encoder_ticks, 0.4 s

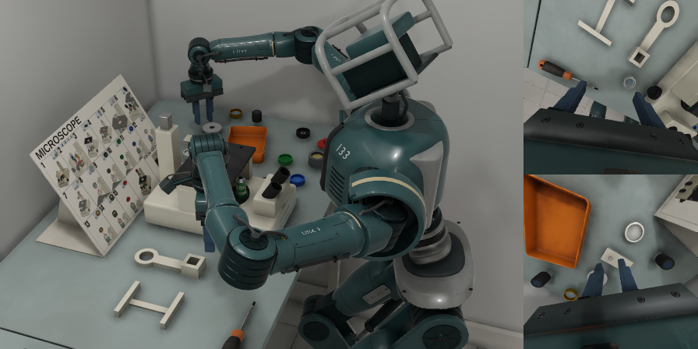R joints 103 60 -107 70 -81 86 64, 517 -459 95, 0 1 -100, 82 57 1, 27. L joints 107 45 -90 115 -75 95 76, 389 155 178, 1 0 -100, 8 -100 0, 84. Torso joints 291. Base. Camera 142 1357 1161, 9 -82 -56, -99 -11 -1
3220,2733,825,2850,1123,3028,2782,27,3261,2554,1022,3361,1198,3131,2911,84,291,0,0,2048

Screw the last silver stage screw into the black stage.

3203,2725,795,2817,1134,2986,2752,27,3260,2555,1022,3361,1197,3131,2911,84,292,0,0,2048
